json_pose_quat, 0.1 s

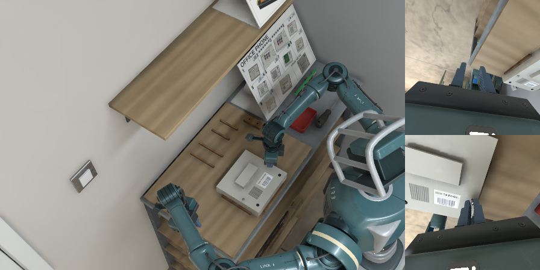R 405 -61 87, 1 0 -100, 46 -89 0, 8. L 462 336 148, -33 -6 -94, 16 -99 0, 30. Base. Camera -26 770 1639, 38 -42 -82, -81 -59 -8
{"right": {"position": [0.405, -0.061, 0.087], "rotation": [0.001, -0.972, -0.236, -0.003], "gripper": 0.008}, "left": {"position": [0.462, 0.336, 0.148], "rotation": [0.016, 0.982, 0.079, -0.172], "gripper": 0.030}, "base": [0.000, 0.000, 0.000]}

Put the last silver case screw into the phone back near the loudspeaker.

{"right": {"position": [0.404, -0.061, 0.083], "rotation": [0.002, -0.972, -0.236, -0.005], "gripper": 0.005}, "left": {"position": [0.461, 0.336, 0.148]}}
